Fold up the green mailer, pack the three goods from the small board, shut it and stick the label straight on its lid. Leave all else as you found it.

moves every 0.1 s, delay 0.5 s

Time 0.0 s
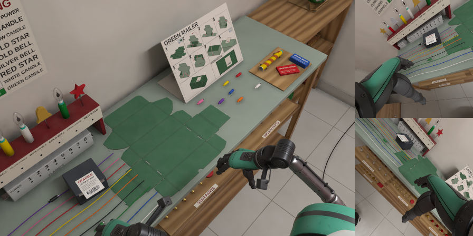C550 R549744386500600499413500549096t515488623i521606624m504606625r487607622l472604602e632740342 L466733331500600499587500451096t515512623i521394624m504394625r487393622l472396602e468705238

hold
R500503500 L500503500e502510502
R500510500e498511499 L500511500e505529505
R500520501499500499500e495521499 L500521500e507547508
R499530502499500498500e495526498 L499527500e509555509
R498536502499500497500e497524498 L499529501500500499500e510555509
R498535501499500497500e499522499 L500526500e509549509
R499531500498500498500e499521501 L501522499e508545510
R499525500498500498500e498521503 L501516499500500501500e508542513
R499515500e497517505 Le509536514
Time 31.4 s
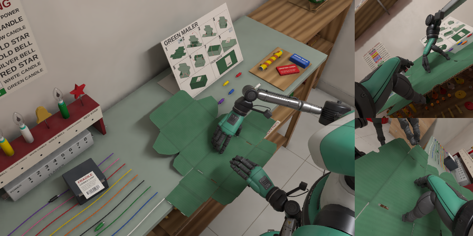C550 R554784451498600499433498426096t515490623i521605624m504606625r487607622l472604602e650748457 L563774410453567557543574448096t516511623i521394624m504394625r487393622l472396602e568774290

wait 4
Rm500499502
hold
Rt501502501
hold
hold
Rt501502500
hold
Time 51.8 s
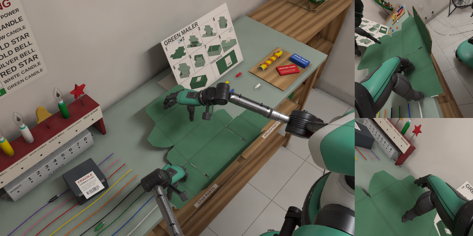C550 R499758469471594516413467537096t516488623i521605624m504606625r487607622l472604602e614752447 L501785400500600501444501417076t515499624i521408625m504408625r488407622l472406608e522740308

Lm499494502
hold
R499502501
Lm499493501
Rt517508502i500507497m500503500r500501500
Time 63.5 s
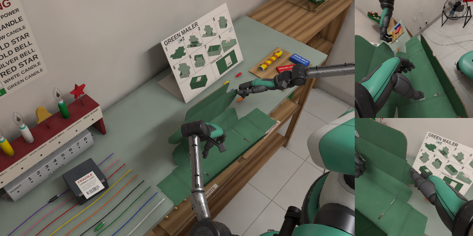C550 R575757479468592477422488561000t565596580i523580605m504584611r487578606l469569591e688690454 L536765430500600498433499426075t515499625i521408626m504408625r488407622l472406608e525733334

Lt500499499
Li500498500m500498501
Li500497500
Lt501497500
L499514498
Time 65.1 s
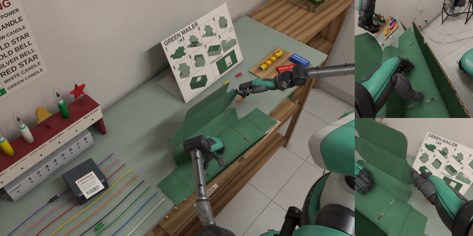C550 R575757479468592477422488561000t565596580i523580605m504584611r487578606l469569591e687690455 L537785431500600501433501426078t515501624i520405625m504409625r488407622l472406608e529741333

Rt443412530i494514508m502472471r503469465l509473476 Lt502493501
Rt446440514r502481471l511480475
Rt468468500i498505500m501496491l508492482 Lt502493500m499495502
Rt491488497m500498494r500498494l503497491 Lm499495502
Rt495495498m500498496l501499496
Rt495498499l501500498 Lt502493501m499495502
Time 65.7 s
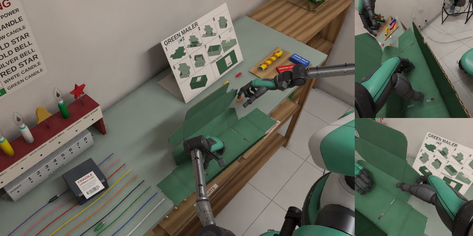C550 R575757479468592477422488561026t564535618i518599624m505553592r488552591l467552584e687690455 L537785431500600501433501426077t515500624i521408625m504409625r488407622l472406608e529741333

R499502502t496501500i500499500
R503515510496504499500t498507501i500494501 Lt503492501
R507533519491509499500t499510501i500491501 Lm499494502
R507545524489512499500i500491501
R504547522490512499500t500506500i500492500
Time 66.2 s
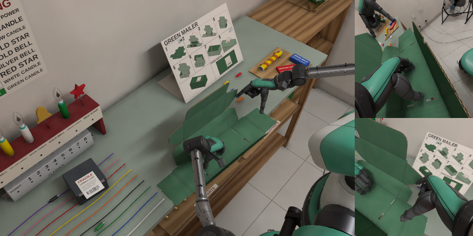C550 R575757479468592477422488561072t518488623i515605624m506544575r490540567l479539561e687690455 L537785431500600502433501426077t515500624i521408625m504408625r488407622l472406608e529741333

R490540508493508500500i500497500 Lm498495502
R477531491t500509501i500491501m500500499r500500499l500500499
R475518478499501500500t500503500i500499500m500500499 Lt503492501
R483507473m500500499
R497501471m500500501 Lm498494502
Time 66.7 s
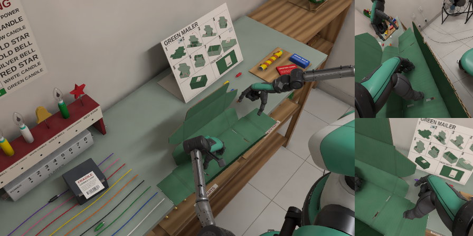C550 R577769485466589471430496571057t515498624i515596625m506544575r490540567l479539560e685693457 L537785431500600502433501426077t515499624i521408625m504408625r488407622l472406608e529741333

R507500469t500499500i500501500m500500501
R504501470 Lt503491501
R491502471
R479502472i501498501
R474503475
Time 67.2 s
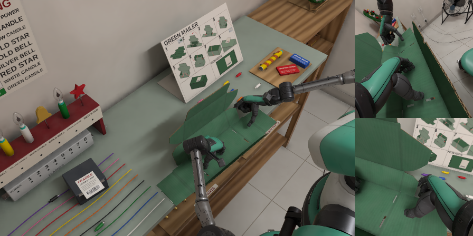C550 R569780478464588469434500575050t515503624i515592625m506544574r490540566l478539559e679701462 L537785431500600502433501426077t515499624i521408625m504408625r488407622l472406608e529741333

R488502491i502497501
R506502507i503497501
R524501520i502499500 Lm499493501
R533501521i501500500
R542502516i500501500
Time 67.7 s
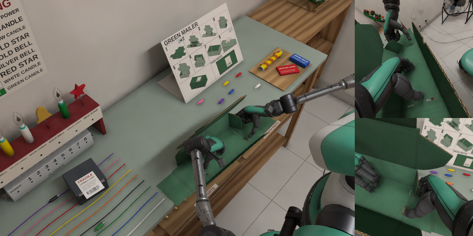C550 R568780464464588470434499575051t515502624i513593625m506544575r490540566l478539559e679702462 L537785431500600502433501426076t515499624i521408625m503408625r488407622l472406608e529741333

R548502508i499502500
R535502492e522484479
R512502477e516502487
R489502480 Lt502493500m500494501
R476502496
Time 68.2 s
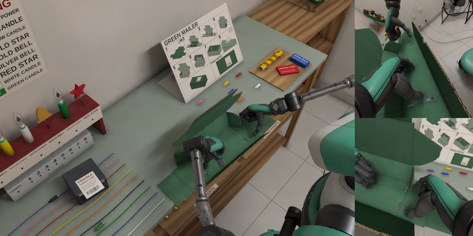C550 R578780468464588469434499575050t515502624i516590626m506544575r490540566l478539559e684695458 L537785431499600501433501426076t515498625i521408625m504407625r488407622l472406608e529741333

R469501512
R468501518
R468501509 Lm500494502
R468501495
R469500485 Lt502493501
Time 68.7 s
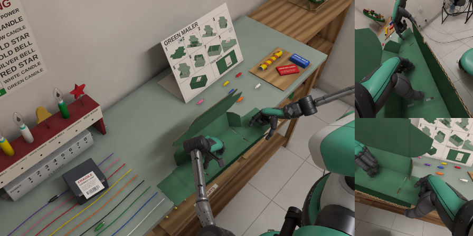C550 R585780462464588469434499575050t515502624i515591626m506544575r490540566l478539559e691693452 L537785431499600501433501426076t515498624i521408625m504407625r488407622l472406608e529741333

R472500482i500501500
R487501491t504508501i501496500m500500499 Lm499494502
R505501506t505513501i502490501m500500497r500500497l501500497
R519500519500499501500t503512500i502488500
R524499524499498503500t501505500i500495500m500500497 Lt501493501
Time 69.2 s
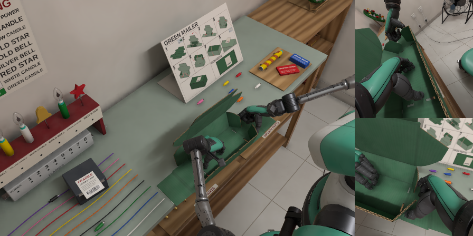C550 R570780464465588469433500575052t512501624i515591626m506544575r490540566l478539559e681701461 L537785431499600501433501426076t515499624i521408625m504407625r488407622l472406608e529741333

R519498520498497505500t501498500i500501500m500500497r500500497l501500498
R512498514498497505500t500489500i499511500m500500503r500500502l500500502
R507498509498496505500r500501503l500500502
R506498509498496506500i500507499r500501504
R506497509498496506500m500500501r500500502l500500502
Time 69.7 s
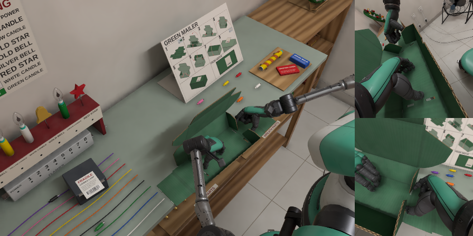C550 R571780466464587468432499574033t515514625i516580626m506544572r490540563l479539557e681700460 L537785431499600502433501426076t515498624i521408625m504407625r488407622l472406608e529741333

R506497509499496506500r500500501
R505497509499496507500t500499500
R505497509498495507500e481474505
R505497508497494507500e481479505
R506497508497495507500 Lt501494500m500494502
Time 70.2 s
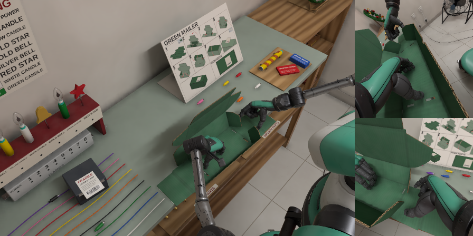C550 R575778470458583463429495570049t515503625i515591626m506544574r490540565l479539558e683696459 L537785431499600501433501426076t515498625i521408625m504408625r488407622l472406608e529741333

R504499506498497505500
L500515499
hold
hold
hold
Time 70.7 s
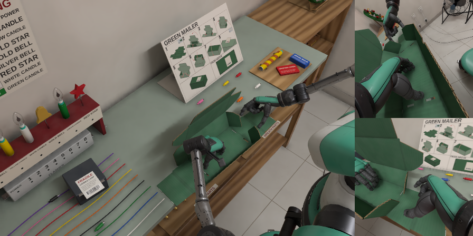C550 R579775474451575457424487564050t515502625i515591625m506544574r490540566l478539560e675683461 L537785431500600501433501426076t515499625i521408625m504408625r488407622l472406608e529741333

Lm500493502
Lm500493501
R500502502
hold
Lm499493501
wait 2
Ri500501500 Lm499493502
Rt500492500i501510498m500502509r500500503 Lt500493501
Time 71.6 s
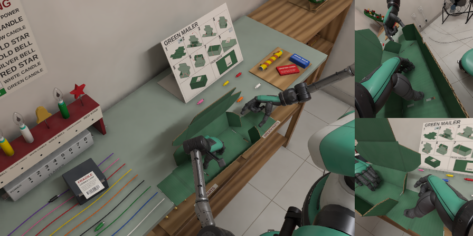C550 R580775475450574456424486563050t515502625i515591625m506544574r490540566l478539560e675683461 L537785431500600502433501426076t515499624i521408625m504408625r488407622l472406608e529741333

Rt499479496i502522493m498520531r499504520l501499511
Rt499469488i504530487m497558540r497536546l498513536
Rt501470483i505528484m498581524r497577540l493553543
Rt501480485i504519487m500564505r497585517l490582517
Rt500492492i502509493m501533494r500560494l491570494
Rt499497497m501513495l497539478
Rt500499499r501507496 Lt501494501m500493502
R496504502498497500500m500504498l501506493
